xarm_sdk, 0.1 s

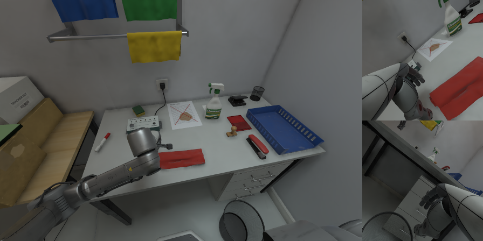R 105 -464 533, 47 0 -88, 88 0 47, 49, tips 13 18 135, 24 84 136, 6 84 135, -11 84 131. L 521 21 833, 0 0 -100, -99 14 0, 69, tips 12 -8 134, 25 -94 135, 6 -94 135, -11 -94 132. Base. Head -11 43. Camera 133 -19 1371, 72 -14 -68, -20 -98 0
right.set_servo_cartesian([105.0, -463.6, 533.3, 151.9, -0.1, 89.9])
right.set_gripper_position(403)
right.move_thumb(13.2, 18.5, 134.7)
right.move_index(24.5, 83.8, 135.8)
right.move_middle(6.3, 83.9, 135.4)
right.move_ring(-11.4, 83.9, 131.5)
left.set_servo_cartesian([520.6, 20.6, 832.9, -179.8, -0.1, -97.9])
left.set_gripper_position(567)
left.move_thumb(11.7, -8.5, 134.1)
left.move_index(24.9, -93.9, 135.5)
left.move_middle(6.4, -93.9, 135.2)
left.move_ring(-11.2, -94.4, 131.7)
base.move(0.0, 0.0, 0.0)
head.move(-11.5, 42.9)

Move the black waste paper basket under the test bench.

right.set_servo_cartesian([104.8, -462.9, 513.5, 151.9, -0.1, 89.9])
right.set_gripper_position(401)
right.move_thumb(12.9, 18.3, 134.7)
right.move_ring(-11.4, 84.1, 131.5)
left.set_servo_cartesian([520.5, 20.5, 833.1, -179.9, -0.1, -97.9])
left.move_thumb(11.5, -8.7, 134.0)
left.move_index(24.8, -94.0, 135.4)
left.move_middle(6.4, -93.7, 135.2)
left.move_ring(-11.1, -94.2, 131.7)
